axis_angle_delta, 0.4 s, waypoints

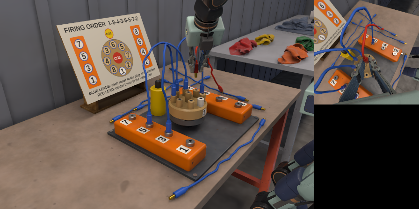R 401 299 1040, 35 -41 -84, -71 -70 4, 16. Base. Camera -32 1007 1311, 58 -68 -45, -76 -65 0

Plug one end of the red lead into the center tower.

position: 1.3 1.4 -4.5; rotation: -0.29 -0.65 0.70 8.1; gripper: 0.0
base: 0.0 0.0 0.0
